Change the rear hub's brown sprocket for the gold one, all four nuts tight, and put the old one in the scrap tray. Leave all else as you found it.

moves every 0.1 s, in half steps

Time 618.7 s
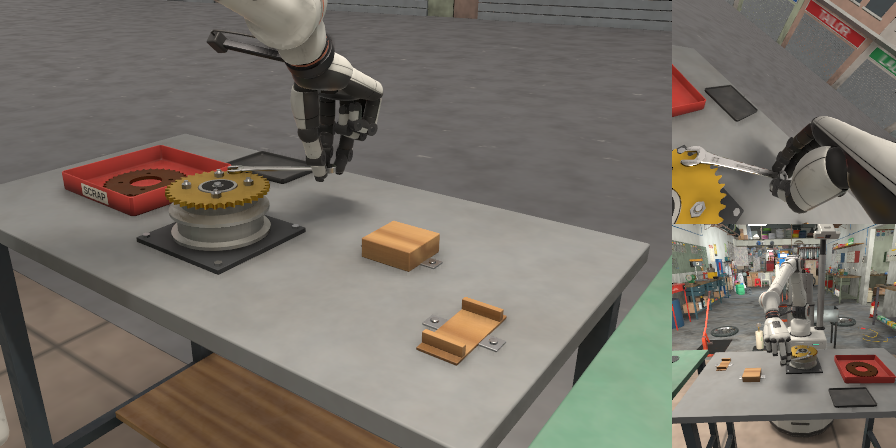C523 R493577490502600509543491590009t524550676i533578678m508582677r486561579l469560572e400478404

R501496502499496498500t503518494
R502490512501480497500t502518494
R503484526502462499500
R500486540500456500500t502520494i497486494
R492494550500458500500t502523492i496484493m500492496
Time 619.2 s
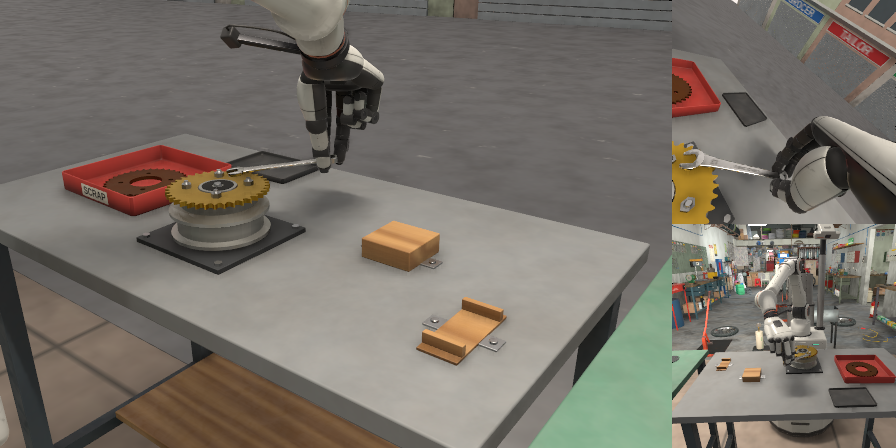C523 R494575496501600509520491597009t524550676i534578678m509583677r486561579l469560572e406481407

R481498560501454502500t503526491i496483493m499490496
R475498566501450502500t503528490
R471500566501450502500
R465500562503452501500
R465498551503458501500
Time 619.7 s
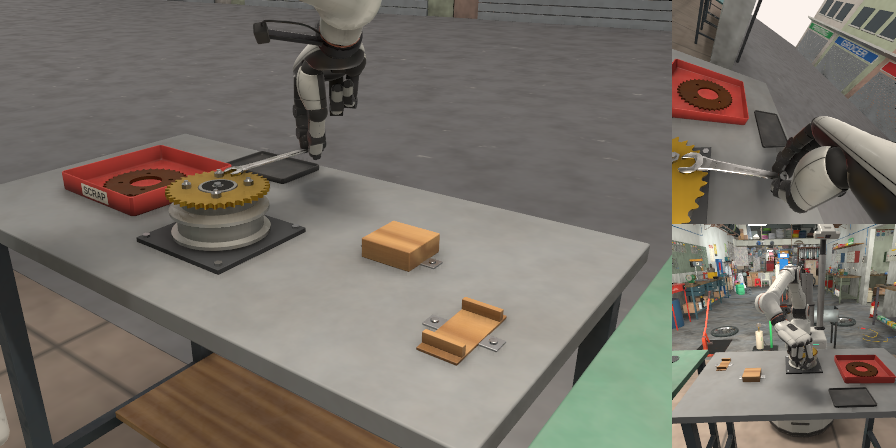C523 R487575513498600508475492597009t523550676i533578678m508583677r486561579l469560572e418493419

R468498541501464502500
R475504530501472502500
R480508522501478502500
R488508509501486502500
R494508502
